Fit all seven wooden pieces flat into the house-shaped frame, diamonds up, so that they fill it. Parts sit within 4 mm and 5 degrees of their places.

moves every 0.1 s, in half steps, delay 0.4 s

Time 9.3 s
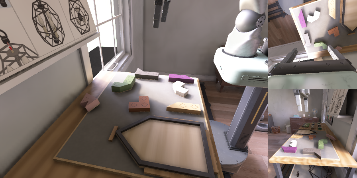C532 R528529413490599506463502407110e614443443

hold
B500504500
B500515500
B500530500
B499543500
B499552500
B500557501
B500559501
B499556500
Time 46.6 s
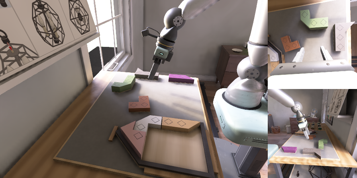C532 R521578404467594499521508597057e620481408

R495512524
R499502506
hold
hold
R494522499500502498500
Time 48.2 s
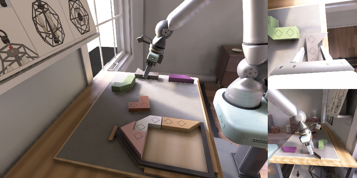C532 R517592431468595508524500597057e609484420

hold
hold
R500500500500500500492
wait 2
R500480500
R502460498
R505450495500502500500
R504448484498506500500
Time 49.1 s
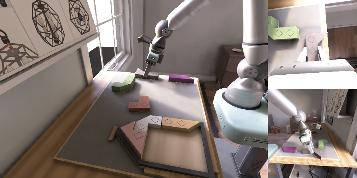C532 R517592431468595508524500597038e609484420

R506450450494520499500
R504456412486534500500
R503466390478542501500
R504476382471544503500
R503484375469546504500
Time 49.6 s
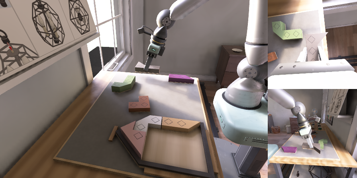C532 R518579426469595508531502595038e616481413

R503490375470548502500
R503494375470548498500
R501496375470548496500
R501500375472548495500
R501502375475548493500
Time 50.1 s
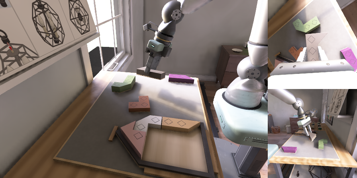C532 R519573393468595498567524570038e620481407

R500506377481548490500
R502508377492550485500
R500514379507552477500e387538468
R499518387519550472500e368558442
R498524399532546470500
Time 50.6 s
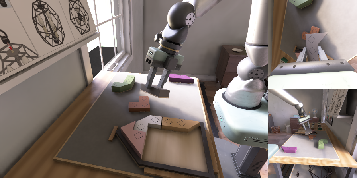C532 R519573362470595490590532531038e613482406

R502526414540542470500
R501532438537530476500
R502530462528518483500
R502518484515508492500
R500506496504502498500
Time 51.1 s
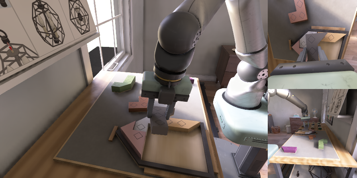C532 R519578330497598519599506486038e576500387

hold
hold
R500500500
R500502500
R502506502
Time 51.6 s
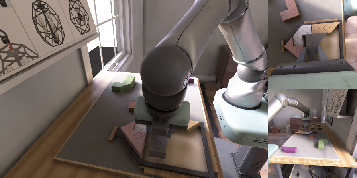C532 R520583325507594532598501478038e569510376

R502508502500500498500
R500508502
R500510502
R502510502
R502510502
R500510500
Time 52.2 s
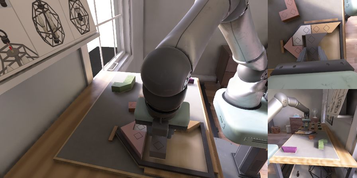C532 R520584325507594532598500478038e569510376

R500510500
R500510500
R500510500
R500512500
R500508500
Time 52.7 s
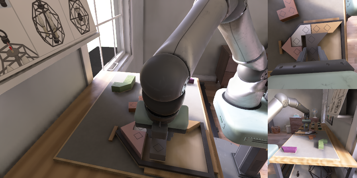C532 R520587325508594532598500478038e569510376

R500504500
hold
hold
R500500500500500500512
hold
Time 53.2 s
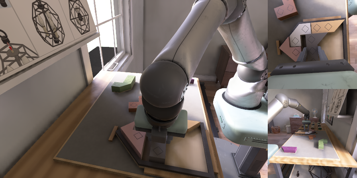C532 R520590325508594532598500478038e568511376

hold
hold
R500498500501498506500
R500496498502496516500
R500494496505492525500
R500492498508488531500e532472498
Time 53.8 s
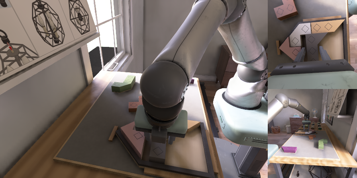C532 R520590325507594532598500478050e568511376

R496494498507488529500
R490494501504492521500
R484498502503496512500
R481500504
R479500506
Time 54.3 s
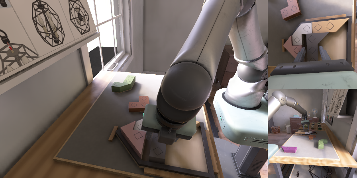C532 R520589325489593536597517484050e574506375

R479500506
R486500502
R494500501
R500498500
R504496498
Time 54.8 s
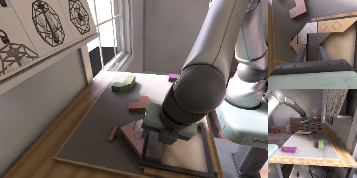C532 R516588326478590537595528488050e576505375

R504496498
hold
hold
R506482503496498500500
R511466509488492499500
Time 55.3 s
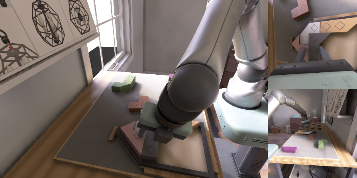C532 R514587326478590537595528488050e575505375

R520468533472480497500
R529480558460468497507
R539484579458458501500
R544488586464454502500
R543490594477454505500
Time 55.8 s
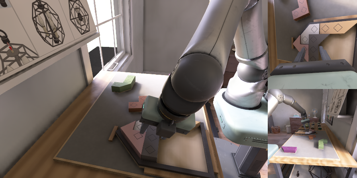C532 R516583327477593529596526491050e581498383

R543492596491456507500
R545494598503456506500
R546496604513454506500
R548496606519452506500
R548498606522454505500e587500480
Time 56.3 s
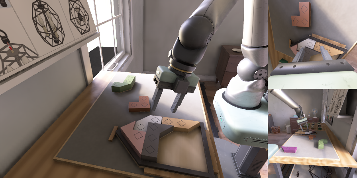C532 R527579350471595490593530522057e612482404

R548498606524454503500
R550500607526454499500
R550502609529454493500
R548504608530452487500
R546506606526452483500
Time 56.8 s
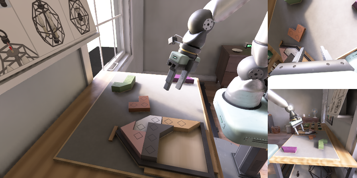C532 R539578376470595490576530558057e634480399

R544508604521454478500
R536512589512462481500
R525516563506472487500
R514514536503484492500
R504506515502494496500
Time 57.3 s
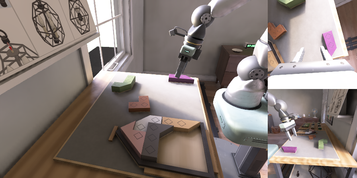C532 R553579408480598502539506592057e646481399

hold
hold
R500504500
R496520502
R492536501
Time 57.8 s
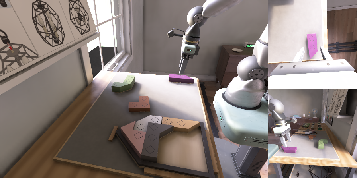C532 R558582420487599503522500597057e643481401

R492540501
R496536502
R496530502
R496524502
R498514500
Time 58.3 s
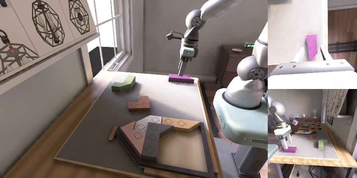C532 R557586420488599503522500597057e640480402

R500506500
hold
R500500500500498500473
hold
hold
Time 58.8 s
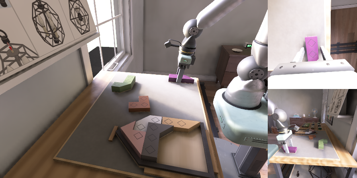C532 R556593421488599503522500597057e634480404

hold
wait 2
R500480496
R500460486500494500500
R497456453500478504500
R490464418501462510500
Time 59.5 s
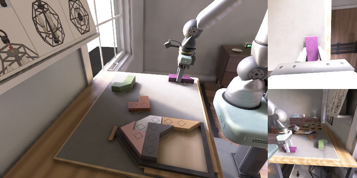C532 R556594421488599503522500598038e634480404

R488472394500450516500
R488478384500446518500
R488484380500444516500
R486488380500444514500
R486490380501444510500
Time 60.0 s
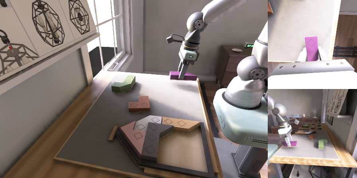C532 R555584407482598501501499600038e644481401

R486492378503444506500
R484496377504444504500
R484498377504444502500
R486500378506444499500
R486504378511444495500
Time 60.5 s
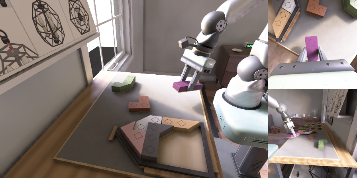C532 R551580375472596490450495587038e642481403

R486508380511444489500
R487510388512448483500
R490516416510460483500
R492520445506474487500
R497512473501486492500
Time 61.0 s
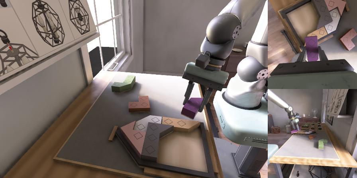C532 R548580344479597484416491553038e624480401

R499504492500496498500
hold
hold
R500500502
R502504502
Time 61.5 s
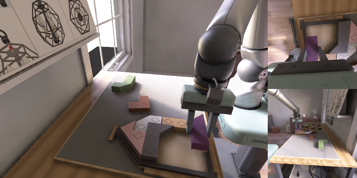C532 R545584324497599487402500522038e600486394

R502508502
R500510500
R500512500
R500512500
R500510502
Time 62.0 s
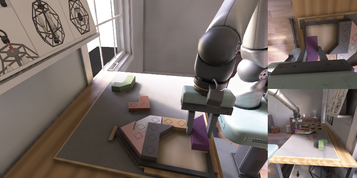C532 R546585325497599488403500523038e600486394

R500510502
R500510502
R500510500
R500510500
R500510500
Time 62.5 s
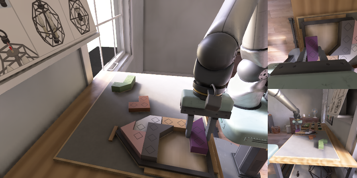C532 R546588325497599488403500522038e598487393

R502510502
R502508502
R502504500
hold
hold
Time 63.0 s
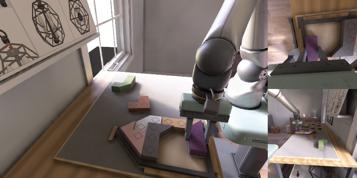C532 R546591325497599488403500522038e597487393

hold
R500500500500498500510
R500500500500498500508
hold
hold
R500490500
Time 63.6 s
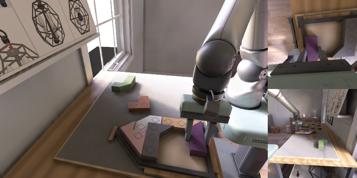C532 R546592325497599488402500522048e597487393

R500470502
R492454513497500506500
R476452533492498519500
R457458555489494529540
R438470577494492534540
